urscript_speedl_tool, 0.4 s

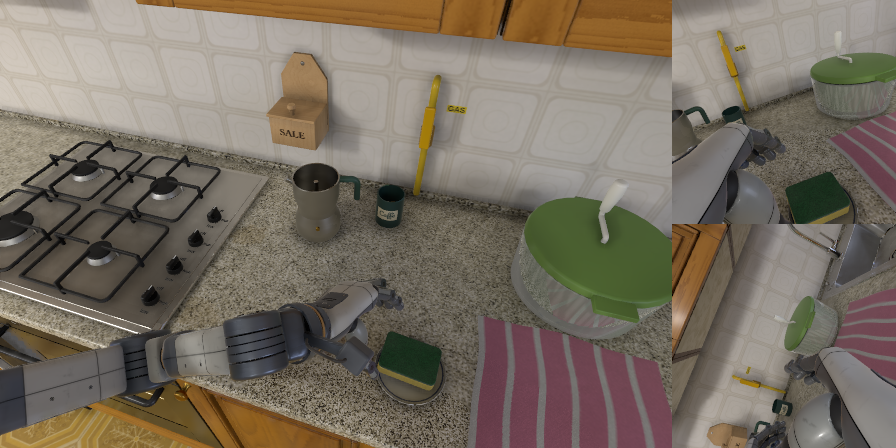R 129 384 61, -34 -17 92, 90 22 37, 96, tips 15 -12 123, 21 106 124, 4 106 125, -13 107 122, -28 104 102. L 63 500 276, 49 87 -1, -37 20 -90, 88, tips 15 5 125, 21 -99 125, 4 -99 125, -12 -99 122, -28 -98 106. Camera 649, -1 71 71, 100 1 0

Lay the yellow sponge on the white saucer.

halt
